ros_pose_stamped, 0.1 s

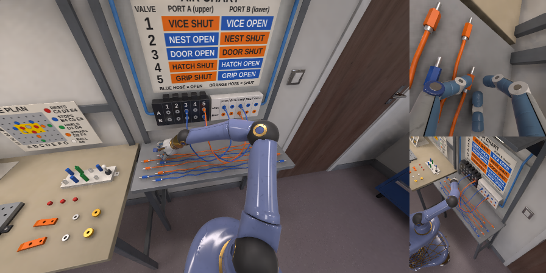R 596 284 29, 41 57 -72, 91 -20 36, 21, tips 0 -19 147, 16 9 147, -16 9 147. Base. Head -10 41. Camera 23 136 617, 74 -13 -66, -18 -98 0
pose: {position: {x: 0.5963, y: 0.2835, z: 0.0288}, orientation: {x: -0.680, y: -0.629, z: -0.369, w: 0.077}}
gripper: {position: 0.0210}
thumb: {thumb_x: 0.0000, thumb_y: -0.0189, thumb_z: 0.1467}
index: {index_x: 0.0158, index_y: 0.0089, index_z: 0.1466}
middle: {middle_x: -0.0160, middle_y: 0.0092, middle_z: 0.1465}
base: {forward: 0.0000, left: 0.0000, turn_left: 0.000}
head: {pan: -0.176, tilt: 0.717}

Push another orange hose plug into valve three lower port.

pose: {position: {x: 0.6065, y: 0.2828, z: 0.0285}, orientation: {x: -0.680, y: -0.629, z: -0.370, w: 0.077}}
gripper: {position: 0.0212}
thumb: {thumb_x: 0.0000, thumb_y: -0.0188, thumb_z: 0.1473}
index: {index_x: 0.0162, index_y: 0.0087, index_z: 0.1466}
middle: {middle_x: -0.0164, middle_y: 0.0095, middle_z: 0.1473}
